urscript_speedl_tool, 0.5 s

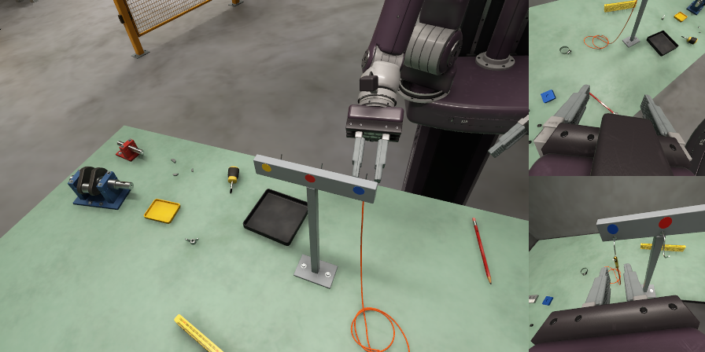R 126 459 420, -26 49 -83, -96 0 30, 27. L 427 525 464, -70 67 -24, -33 0 94, 94. Camera 752, -9 72 69, 99 13 0

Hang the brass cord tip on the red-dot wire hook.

speedl(in_tool([0.000, 0.003, 0.048, 0.01, 0.00, 0.00]), a=5) # right
rq_move(195) # right
speedl(in_tool([0.000, -0.001, 0.001, 0.00, 0.00, 0.00]), a=5) # left
rq_move(0) # left
